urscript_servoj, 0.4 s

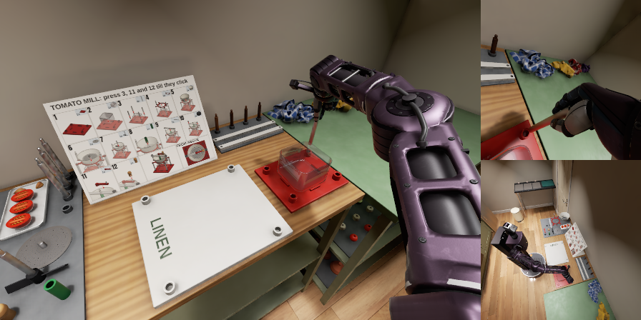R joints 104 35 -122 39 84 -58 55, 677 -415 174, 3 -3 -100, 71 -71 4, 6, tips 13 28 104, 20 47 105, 5 46 105, -9 35 47, -18 35 43. Torso joints 662. Base. Head -14 41. Camera 134 -23 531, 73 -18 -66, -24 -97 0
servoj([1.8145, 0.6121, -2.1295, 0.6842, 1.4637, -1.0193, 0.9627])
rq_move(237)
set_thumb([0.013, 0.028, 0.104])
set_index([0.020, 0.047, 0.105])
set_middle([0.005, 0.046, 0.105])
set_ring([-0.009, 0.035, 0.047])
set_little([-0.018, 0.035, 0.043])
set_torso([0.662])
set_base([0.000, 0.000, 0.0000])
set_head([-0.2437, 0.7152])

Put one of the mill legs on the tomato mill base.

servoj([1.7862, 0.6216, -2.1295, 0.7052, 1.4420, -0.9927, 0.9973])
rq_move(255)
set_thumb([0.014, 0.041, 0.099])
set_index([0.018, 0.039, 0.102])
set_middle([0.005, 0.040, 0.102])
set_ring([-0.009, 0.036, 0.047])
